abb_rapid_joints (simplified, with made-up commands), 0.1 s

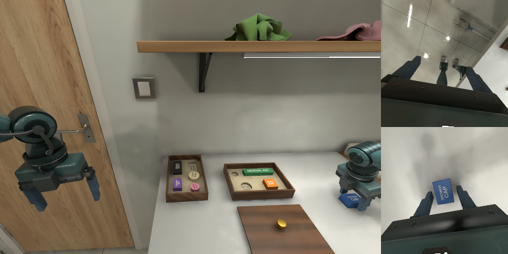R joints 103 87 -123 79 76 -70 99, 359 -660 26, -2 -30 -96, -98 19 -3, 58. L joints 122 40 -125 103 -68 74 -128, 457 202 162, -1 0 -100, 0 -100 0, 110. Torso joints 401. Base. Camera 118 -22 508, 86 -21 -46, -24 -97 0
T_ROB_R: MoveAbsJ [103.0,86.5,-123.1,79.1,76.5,-70.3,98.9], v10, fine, tool0;
T_ROB_R: g_MoveTo 57.6;
T_ROB_L: MoveAbsJ [122.5,40.4,-125.2,102.8,-67.9,73.5,-128.5], v10, fine, tool0;
T_ROB_L: g_MoveTo 110.0;
Set_torso [401.4];
Set_base [0.0,0.0,0.0];

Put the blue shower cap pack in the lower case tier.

T_ROB_R: g_MoveTo 36.6;
Set_base [-0.1,0.0,0.0];
